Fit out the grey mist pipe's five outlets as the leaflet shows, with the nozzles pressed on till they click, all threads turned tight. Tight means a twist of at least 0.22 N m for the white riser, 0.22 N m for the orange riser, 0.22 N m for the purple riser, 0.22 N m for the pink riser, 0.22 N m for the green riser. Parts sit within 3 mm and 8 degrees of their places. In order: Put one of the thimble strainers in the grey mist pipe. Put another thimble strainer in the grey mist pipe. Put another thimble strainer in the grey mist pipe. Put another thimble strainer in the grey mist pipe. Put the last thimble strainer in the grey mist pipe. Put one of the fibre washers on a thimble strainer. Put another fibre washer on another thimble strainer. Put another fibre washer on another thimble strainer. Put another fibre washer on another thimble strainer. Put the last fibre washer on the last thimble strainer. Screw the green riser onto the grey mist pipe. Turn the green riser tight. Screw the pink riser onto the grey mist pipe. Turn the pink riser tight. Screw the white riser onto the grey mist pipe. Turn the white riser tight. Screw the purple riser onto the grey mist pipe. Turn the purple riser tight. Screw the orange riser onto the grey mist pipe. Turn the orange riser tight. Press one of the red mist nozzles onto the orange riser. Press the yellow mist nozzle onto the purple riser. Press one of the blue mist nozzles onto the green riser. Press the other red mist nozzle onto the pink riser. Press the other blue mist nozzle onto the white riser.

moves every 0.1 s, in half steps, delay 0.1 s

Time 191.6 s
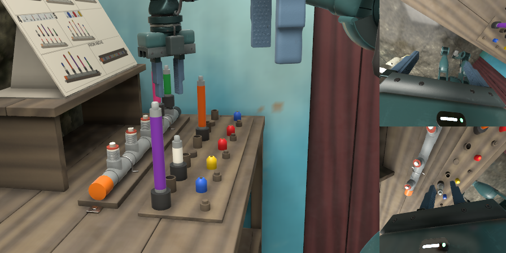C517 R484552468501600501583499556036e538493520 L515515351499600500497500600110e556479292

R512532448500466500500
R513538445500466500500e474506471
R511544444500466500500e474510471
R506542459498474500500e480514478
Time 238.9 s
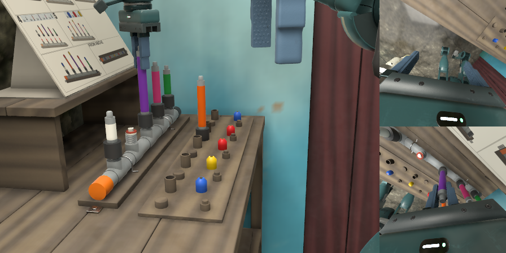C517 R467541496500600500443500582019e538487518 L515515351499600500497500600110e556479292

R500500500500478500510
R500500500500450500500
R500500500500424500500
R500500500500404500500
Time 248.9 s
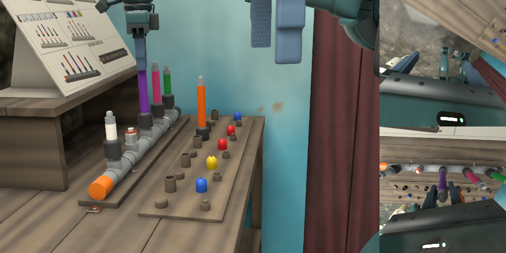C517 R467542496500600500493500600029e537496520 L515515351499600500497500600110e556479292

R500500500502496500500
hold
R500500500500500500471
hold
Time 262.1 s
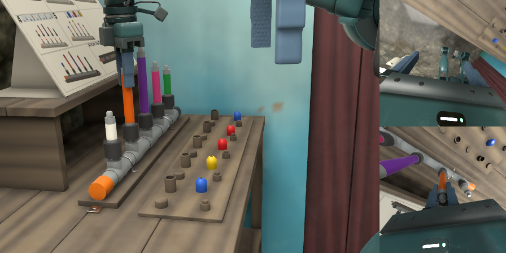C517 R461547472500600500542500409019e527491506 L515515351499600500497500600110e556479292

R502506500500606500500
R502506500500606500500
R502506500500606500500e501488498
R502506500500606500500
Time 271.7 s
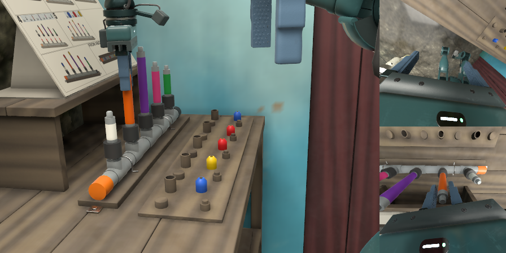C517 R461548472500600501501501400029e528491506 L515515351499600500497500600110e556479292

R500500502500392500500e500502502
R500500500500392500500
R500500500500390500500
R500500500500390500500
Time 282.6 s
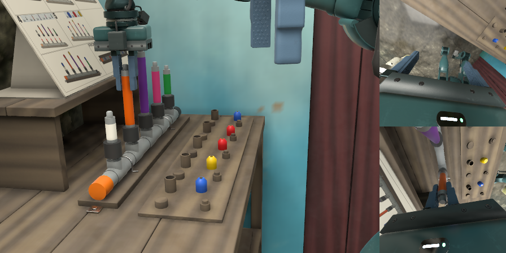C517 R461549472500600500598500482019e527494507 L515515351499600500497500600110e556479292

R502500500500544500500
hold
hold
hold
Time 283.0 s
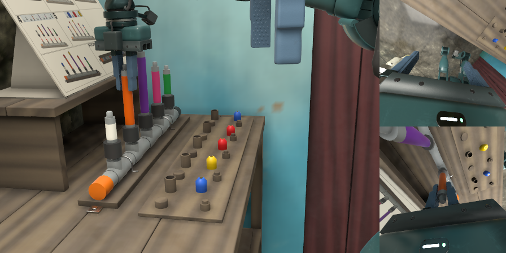C517 R461549472500600500590500456019e527493507 L515515351499600500497500600110e556479292

R502500501500532500500
R502500501500558500500
R502500500500546500500
hold
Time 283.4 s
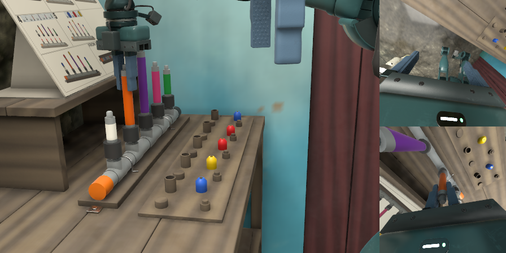C517 R461549472500600500579500439020e527493507 L515515351499600500497500600110e556479292

hold
hold
R502500500500502500517
hold
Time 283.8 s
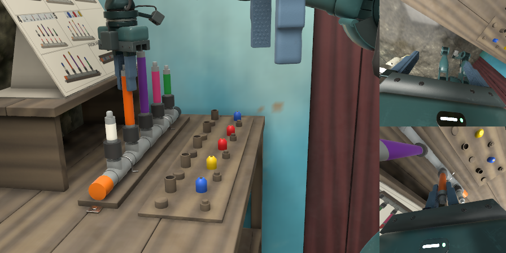C517 R461549472500600500574500433019e527493506 L515515351499600500497500600110e556479292

R500500500
hold
hold
hold
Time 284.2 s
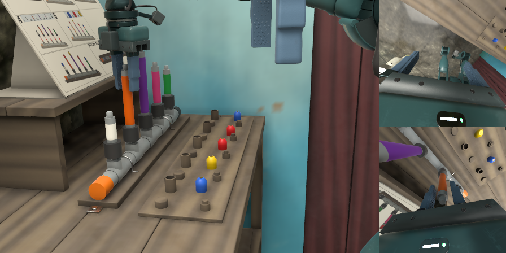C517 R461549472500600500573500432036e527493507 L515515351499600500497500600110e556479292

R500476500500500500504
R500450500
R502434500500498500500e504466491
R506432500500496500500
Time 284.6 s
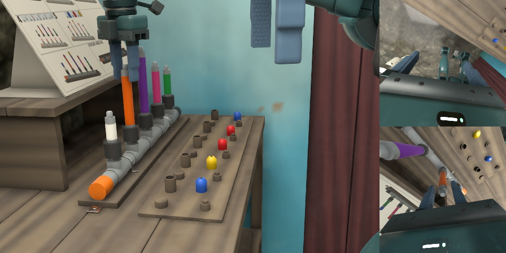C517 R461542472500600500574500432040e528491506 L515515351499600500497500600110e556479292

R518446508500492500500
R536466514500486500500
R555490523500478500500
R565512527500470500500
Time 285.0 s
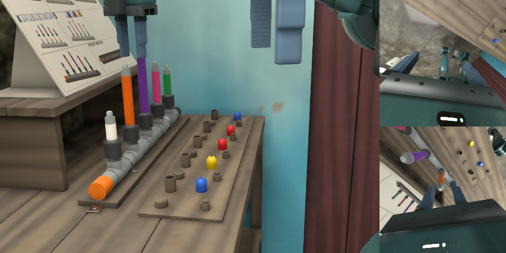C517 R467531474500600500579500439040e531485508 L515515351499600500497500600110e556479292

R562532526500468498500
R555542521500466498500
R548546519500466500500
R546546517500466500500
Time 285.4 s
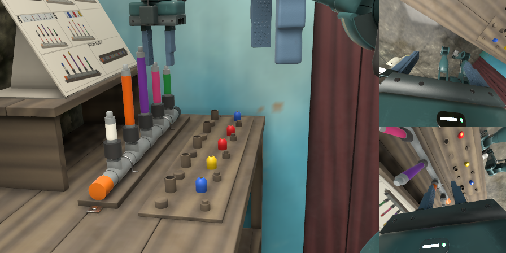C517 R480539479500600500592500461040e540489521 L515515351499600500497500600110e556479292

R543546516500466498500
R539546517500466498500
R537546515500466500500
R539546515500466500500
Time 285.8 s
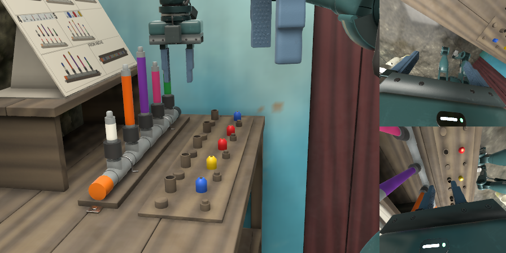C517 R489549483500600500599500486040e547494529 L515515351499600500497500600110e556479292

R539546515500466500500e530514521
R539546515500466500500
R539546517500468500500
R541550516500468498500
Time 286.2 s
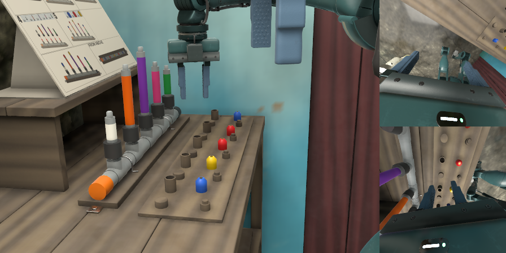C517 R498559486500600500599500512040e554499534 L515515351499600500497500600110e556479292

R544556518501466498500
R544560518502466500500
R544566518500468500500
R541568516500472500500
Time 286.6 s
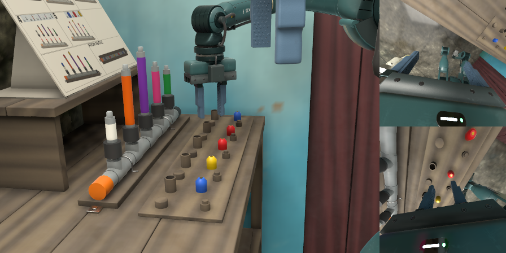C517 R508572490501600501593499537040e562504538 L515515351499600500497500600110e556479292

R527556510500480500500
R514540505500488500500
R504522501
hold
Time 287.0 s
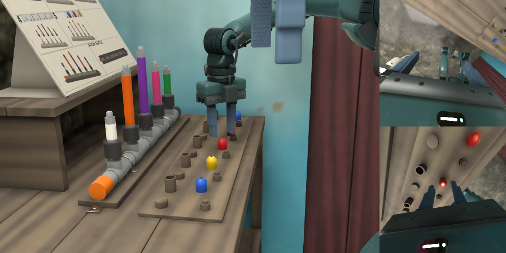C517 R513583492501600501587499550040e567508540 L515515351499600500497500600110e556479292

hold
R500500500
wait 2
R500520502
R499538502
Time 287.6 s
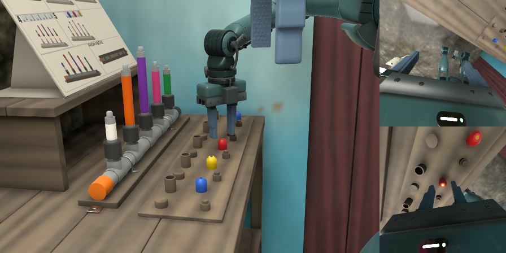C517 R513584492500600501587499549040e566508540 L515515351499600500497500600110e556479292

R500538500
R500526500
R500512500
hold
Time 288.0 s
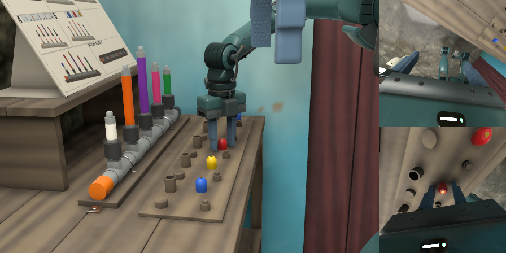C517 R513591492501600501587499549040e565510540 L515515351499600500497500600110e556479292

hold
R500500500500500500460
hold
hold
hold
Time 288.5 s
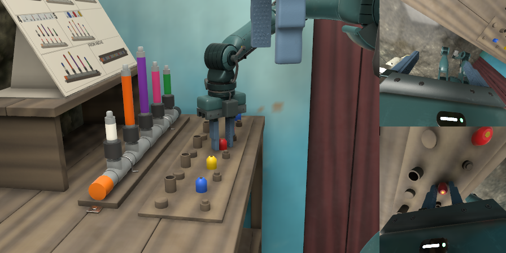C517 R513591492501600501587499549026e565510540 L515515351499600500497500600110e556479292

hold
hold
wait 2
R495476497
R488448495e501480498
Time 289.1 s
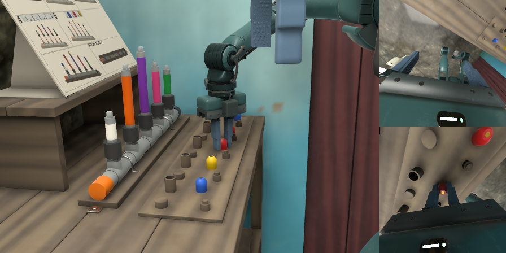C517 R513590492501600501587499549021e565510540 L515515351499600500497500600110e556479292

R473426490
R457414484
R447410478
R443412477
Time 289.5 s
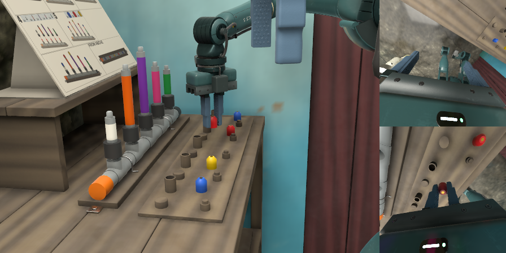C517 R505573490500600501587499549021e562505538 L515515351499600500497500600110e556480292

R443414477
R443414477
R441414478e454458464
R440416476
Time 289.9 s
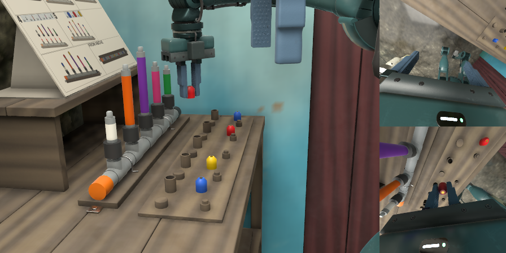C517 R493554485501600500587499549021e552499532 L515515351499600500497500600110e556480292

R438416476
R436418477
R434424473
R429432470
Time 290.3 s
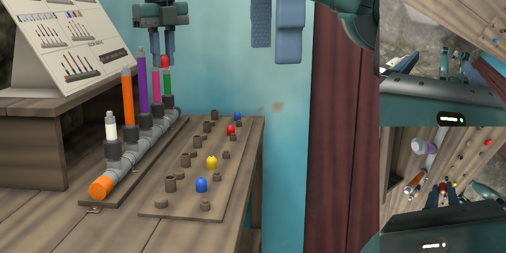C517 R481538480501600501587499549021e541490522 L515515351499600500497500600110e556479292

R429456472
R432484476
R448512482
R468528489
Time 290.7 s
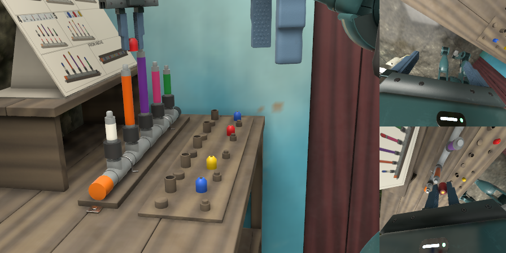C517 R464528473501600501587499549021e530486507 L515515351499600500497500600110e556479292

R484526496
R496514499
R500506500
R500504502
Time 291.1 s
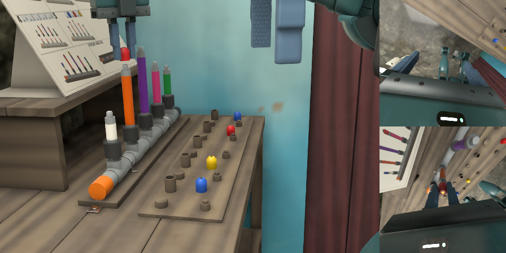C517 R461532472500600501587499549021e528488504 L515515351499600500497500600110e556479292

hold
hold
hold
R500504500
R499508502
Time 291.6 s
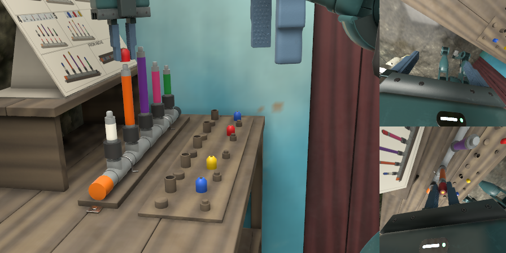C517 R461533472500600501587499549021e528488504 L515515351499600500497500600110e556479292

R499512502
R500516500
R500524500
R500532502
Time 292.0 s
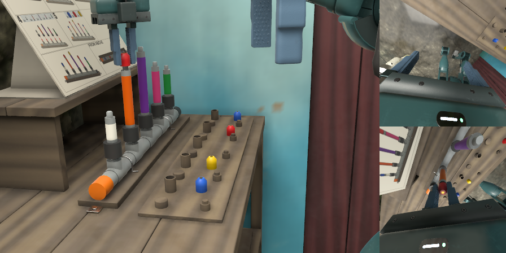C517 R461536472500600501587499549021e528489505 L515515351499600500497500600110e556479292

R500536502e501508506
R500542502
R500536502
hold
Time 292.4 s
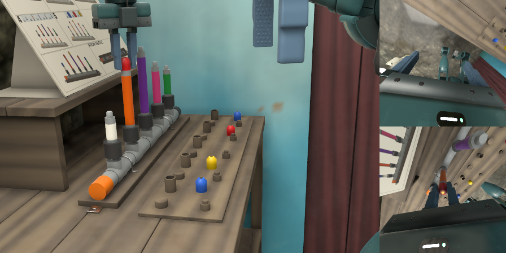C517 R461537472499600500587501549021e528489506 L515515351499600500497499600110e556479292

hold
R500522502
R500512502
R500504502
R500496502
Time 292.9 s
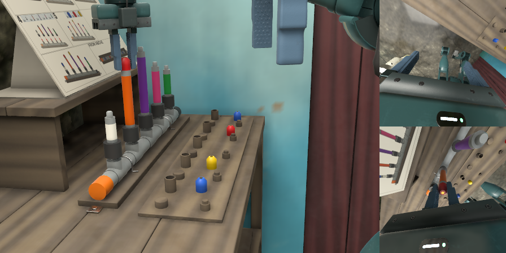C517 R461538472499600501587500549021e528489505 L515515351499600500497500600110e556479292

R500494502
hold
hold
R500494502500500500520
hold
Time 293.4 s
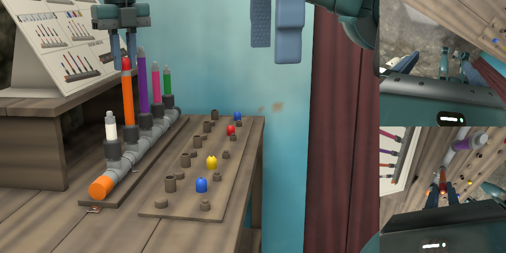C517 R461538472500600501587499549021e528489505 L515515351499600500497500600110e556479292

hold
hold
hold
hold
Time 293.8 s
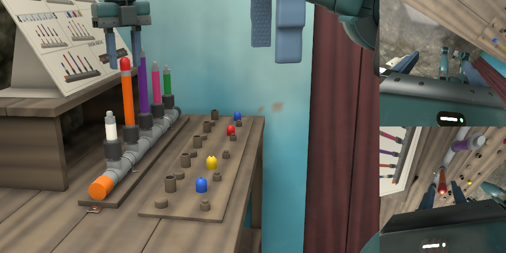C517 R461537473500600500587499549041e528489505 L515515351499600500497500600110e556479292

hold
hold
R500478500
R502456500
R510450498
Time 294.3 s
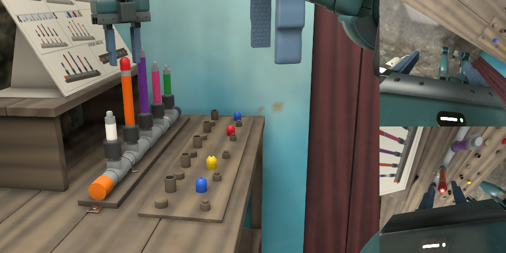C517 R461533473500600501587499549041e528488505 L515515351499600500497500600110e556479292

R519460495
R537478493
R555498490
R565524488
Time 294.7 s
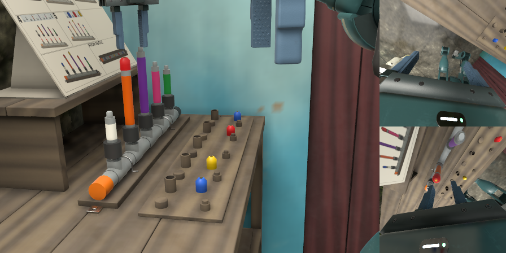C517 R467527471500600501587499549041e530485507 L515515351499600500497500600110e556479292

R568550485e530514546
R565570486e529518542
R561578487
R555582488
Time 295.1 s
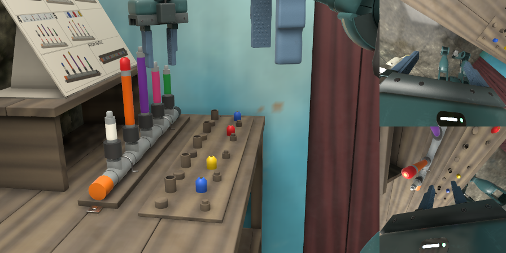C517 R480536468500600501587500549041e537487517 L515515351499600500497500600110e556479292

R551582489
R549584490
R549584490
R547584490
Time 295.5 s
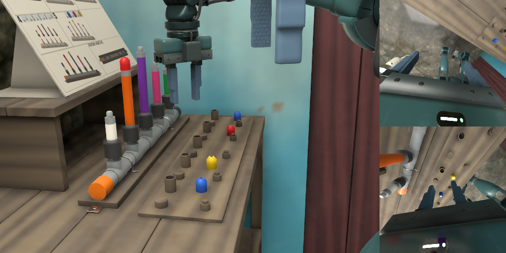C517 R493557466500600501587499549041e540494523 L515515351499600500497500600110e556479292

R547586490e504528509
R541584492e501526506
R533578494e499526502
R521560495
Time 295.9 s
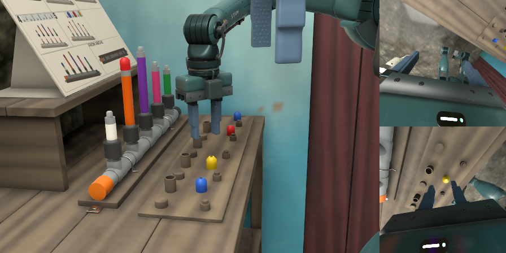C517 R503575464500600501587499549041e541501525 L515515351499600500497500600110e556479292

R510540498
R502520500
hold
R500502500
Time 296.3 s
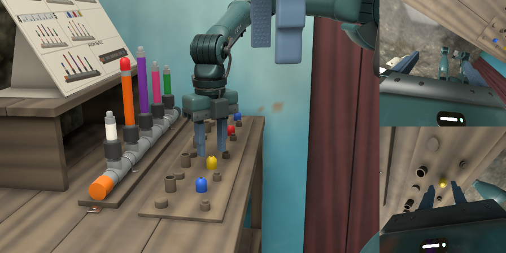C517 R505583463500600501587499549041e541505525 L515515351499600500497500600110e556479292

hold
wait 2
R500518500
R500536500
R500538500
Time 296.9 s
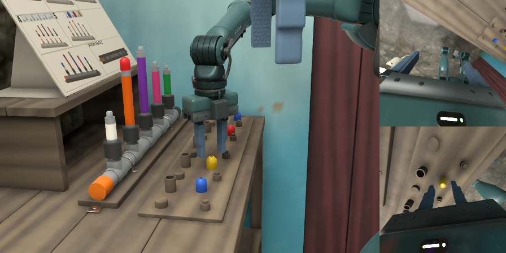C517 R505584463500600500587500549041e540505525 L515515351499600500497500600110e556479292

R500528500
R498514500
hold
hold
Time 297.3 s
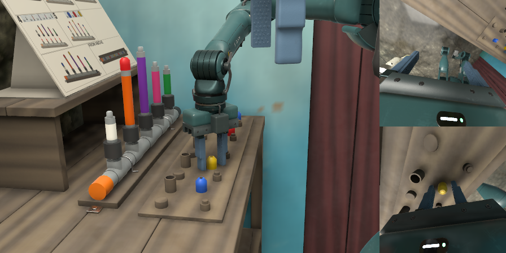C517 R505591463500600501587499549041e539508524 L515515351499600500497500600110e556479292

R502500500500500500460
hold
R500500500
hold
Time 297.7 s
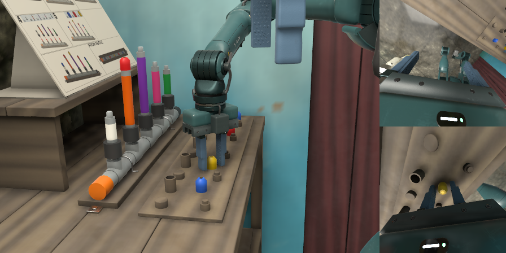C517 R505591463500600501587499549031e539508524 L515515351499600500497500600110e556479292

hold
hold
hold
hold
R498478500
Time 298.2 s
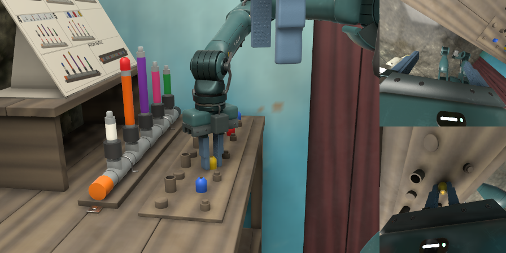C517 R505591463500600501587499549021e539508524 L515515351499600500497500600110e556479292

R493454506
R483432515
R475418523
R468412529e517462510
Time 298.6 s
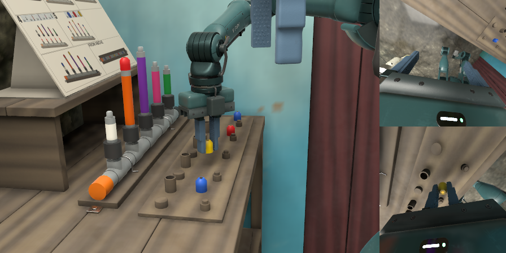C517 R502580465500600500587500549021e541505525 L515515351499600500497500600110e556479292

R465412532
R463414532
R463416532
R463416532500500500500
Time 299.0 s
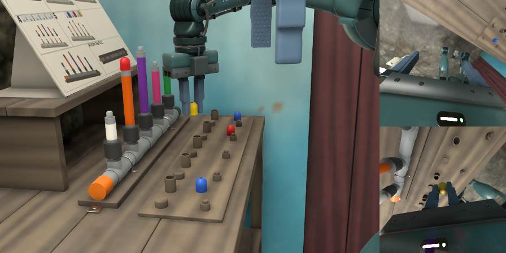C517 R494560472500600500587499549021e544498527 L515515351499600500497500600110e556479292

R463416532
R461416533
R461416534e494466485
R461418534
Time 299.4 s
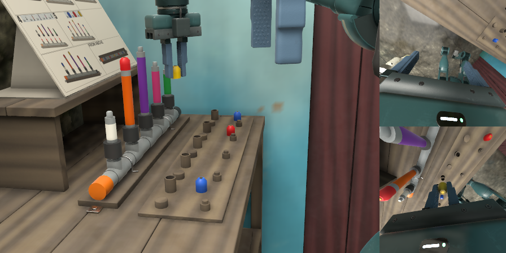C517 R486541479501600500587499549021e545493526 L515515351499600500497500600110e556479292

R460422537
R453428541
R449440544
R451464543
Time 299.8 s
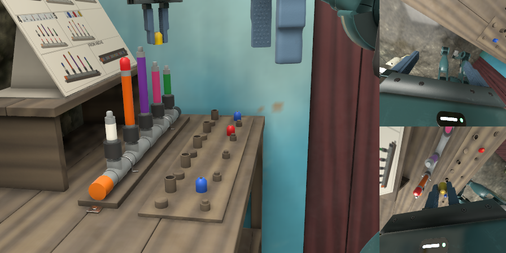C517 R476525488501600500587499549021e542486521 L515515351499600500497500600110e556479292

R454490540
R465514532
R478526520
R490524509
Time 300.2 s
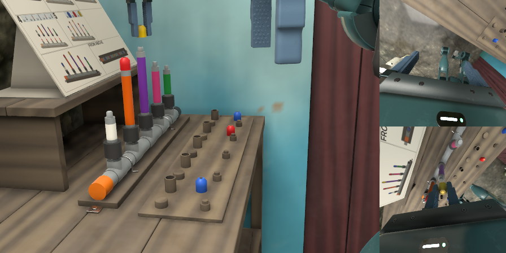C517 R467524496501600500587499549021e537485516 L515515351499600500497500600110e556479292

R497514503
R500506500
hold
R500502500
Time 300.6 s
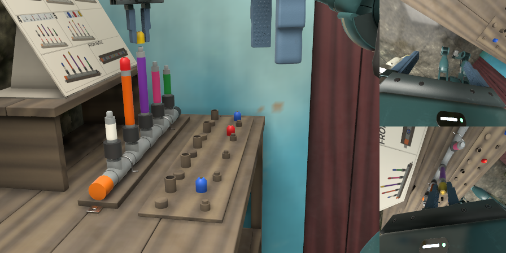C517 R467526496501600500587499549021e537487517 L515515351499600500497500600110e556479292

hold
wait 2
R500504500
R500506498
R500512498
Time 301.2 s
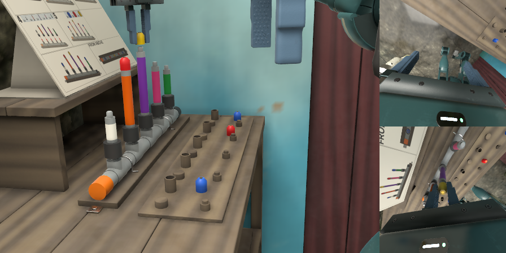C517 R467527496501600500587499549021e537487517 L515515351499600500497500600110e556479292

R500516500
R500524502
R500530500
R500536500
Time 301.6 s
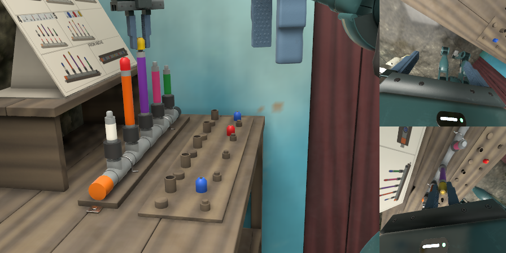C517 R467530496500600500587500549021e537488517 L515515351499600500497500600110e556479292

R500542500
R500538500
hold
hold
R500522500
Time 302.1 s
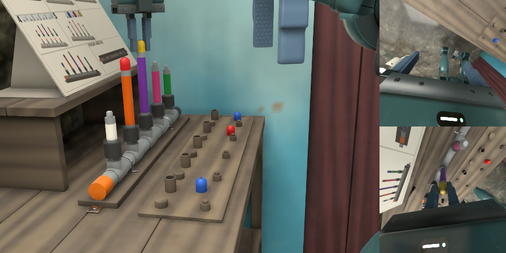C517 R467531496499600500587501549021e537489518 L515515351499600500497499600110e556479292

R500512500
R500504500
R500498500
R500496500
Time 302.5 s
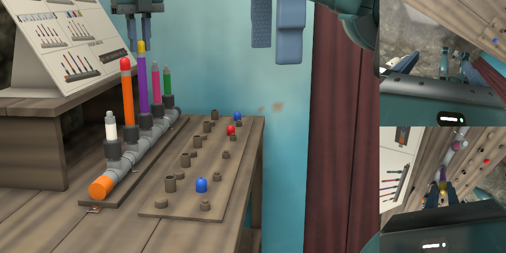C517 R467531496500600500587500549021e537489518 L515515351499600500497500600110e556480292

R500494500
hold
hold
R500494500500500500520
hold
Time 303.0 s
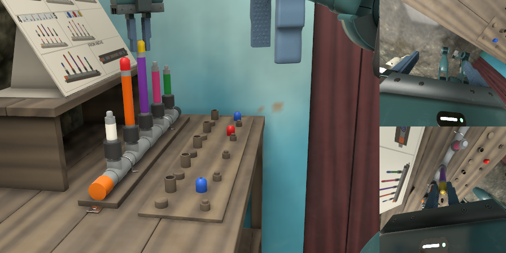C517 R467531496501600500587499549021e537489518 L515515351499600500497500600110e556479292

hold
hold
hold
hold
